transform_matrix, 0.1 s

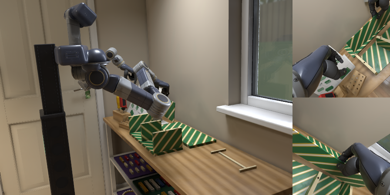R 497 -11 1021, 13 8 -99, 99 -2 13, 0, tips 16 36 123, 23 47 125, 6 47 125, -10 43 56, -22 42 51. L 405 264 1088, 0 0 -100, -96 27 0, 9, tips 15 -30 124, 15 -64 125, 6 -44 75, -10 -40 66, -22 -39 59. Base. Camera -166 -1339 1330, 38 90 -20, 92 -40 -6
right matrix: 0.007 0.991 0.134 0.497 0.996 -0.018 0.083 -0.011 0.085 0.133 -0.987 1.021; gripper: 0.000; thumb: 0.016 0.036 0.123; index: 0.023 0.047 0.125; middle: 0.006 0.047 0.125; ring: -0.010 0.043 0.056; little: -0.022 0.042 0.051
left matrix: -0.267 -0.964 0.004 0.405 -0.964 0.267 -0.004 0.264 0.003 -0.004 -1.000 1.088; gripper: 0.009; thumb: 0.015 -0.030 0.124; index: 0.015 -0.064 0.125; middle: 0.006 -0.044 0.075; ring: -0.010 -0.040 0.066; little: -0.022 -0.039 0.059
base: 0.000 0.000 0.000

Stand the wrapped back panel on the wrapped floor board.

right matrix: 0.007 0.992 0.125 0.496 0.996 -0.018 0.088 -0.009 0.089 0.124 -0.988 1.010; thumb: 0.023 0.081 0.094; index: 0.014 0.020 0.108; middle: 0.001 0.017 0.099; ring: -0.011 0.043 0.056
left matrix: -0.265 -0.964 -0.002 0.403 -0.964 0.265 -0.005 0.265 0.005 0.001 -1.000 1.092; middle: 0.006 -0.043 0.074; little: -0.021 -0.039 0.059
